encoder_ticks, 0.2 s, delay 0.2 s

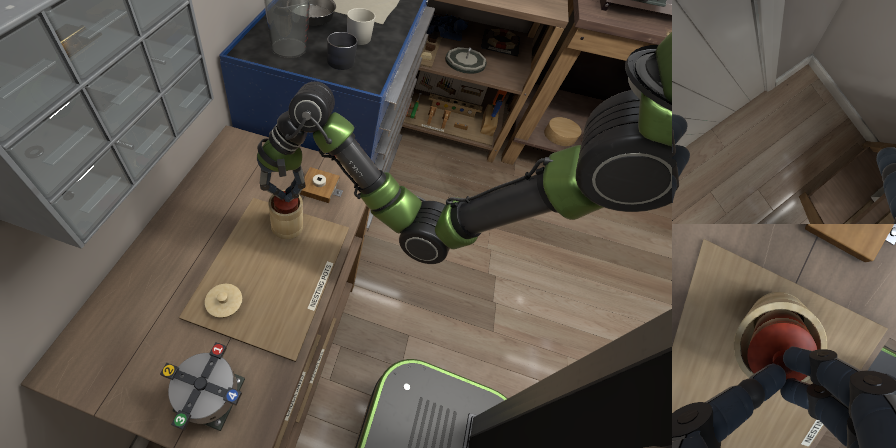R joints 6 25 107 -156 101 -27, 602 -233 895, -5 -1 -100, -84 -54 5, 0, tips 0 -8 144, 12 8 148, -12 4 145. L joints 54 24 97 44 -97 94, 492 645 856, 28 28 -92, 78 -63 4, 126, tips 0 75 145, 12 -74 147, -12 -74 147. Torso joints 502. Camera 323 274 1572, 17 -57 -81, -93 -37 6
2116,2335,3264,268,3194,1738,0,0,-8,144,12,8,148,-12,4,145,2664,2318,3152,2547,949,3113,126,0,75,145,12,-74,147,-12,-74,147,502

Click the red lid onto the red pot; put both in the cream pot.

2116,2301,3239,264,3138,1714,0,0,-4,143,12,2,145,-12,4,145,2664,2318,3152,2546,949,3113,126,0,75,145,12,-74,147,-12,-74,147,502
